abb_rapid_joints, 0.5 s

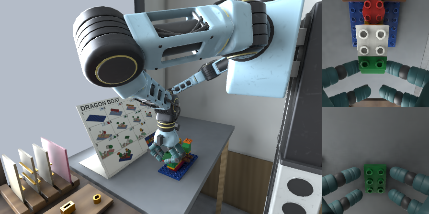R joints 65 30 -98 41 -89 60 -94, 560 -324 2, 0 0 -100, 28 -96 0, 36, tips 19 -26 111, 19 26 111, -19 26 111, -19 -26 111. L joints 80 60 -125 134 -127 64 -97, 277 199 72, 0 0 -100, -100 1 0, 26, tips 19 18 109, 19 -24 109, -19 -14 105, -19 13 105. Torso joints 757. Base. Camera 11 646 421, 52 -81 -26, -84 -54 0
T_ROB_R: MoveAbsJ [64.7,30.4,-97.6,41.0,-89.4,60.1,-94.4], vmax, fine, tool0;
T_ROB_R: g_MoveTo 36.4;
T_ROB_R: Set_thumb [18.5,-26.3,110.5];
T_ROB_R: Set_index [18.6,26.4,111.1];
T_ROB_R: Set_middle [-18.6,26.4,111.1];
T_ROB_R: Set_ring [-18.6,-26.5,110.9];
T_ROB_L: MoveAbsJ [80.1,60.0,-125.0,133.5,-126.8,63.7,-96.7], vmax, fine, tool0;
T_ROB_L: g_MoveTo 25.9;
T_ROB_L: Set_thumb [18.5,17.6,109.1];
T_ROB_L: Set_index [18.6,-24.5,109.4];
T_ROB_L: Set_middle [-18.6,-13.5,104.8];
T_ROB_L: Set_ring [-18.6,13.2,104.6];
Set_torso [756.6];
Set_base [0.0,0.0,0.0];

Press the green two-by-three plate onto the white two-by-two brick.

T_ROB_R: MoveAbsJ [64.6,30.4,-97.6,40.9,-89.3,60.1,-94.4], vmax, fine, tool0;
T_ROB_R: g_MoveTo 8.9;
T_ROB_R: Set_thumb [18.5,-13.1,108.9];
T_ROB_R: Set_index [18.6,13.9,109.1];
T_ROB_R: Set_middle [-18.6,14.4,109.1];
T_ROB_R: Set_ring [-18.6,-13.9,108.9];
T_ROB_L: MoveAbsJ [80.1,59.9,-125.0,133.5,-126.8,63.8,-96.7], vmax, fine, tool0;
T_ROB_L: g_MoveTo 31.0;
T_ROB_L: Set_thumb [18.5,22.1,108.8];
T_ROB_L: Set_index [18.6,-27.2,111.1];
T_ROB_L: Set_middle [-18.6,-18.1,104.8];
T_ROB_L: Set_ring [-18.6,17.8,104.7];
Set_base [-0.1,0.1,0.0];
